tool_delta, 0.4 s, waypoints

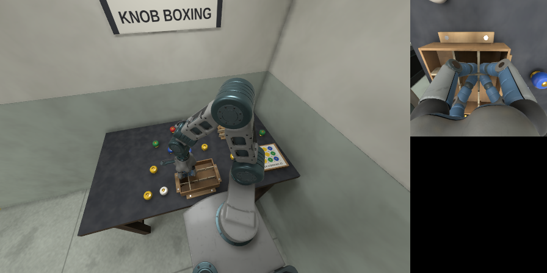R -95 695 321, 2 100 -3, 52 2 86, 7, tips 0 -13 157, 13 0 157, 0 13 156, -13 0 157. Base. Camera 740, 0 77 64, 100 0 0

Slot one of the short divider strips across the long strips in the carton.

R500500504500500500493t500509495i484499491m499485492r517499490 B500500500
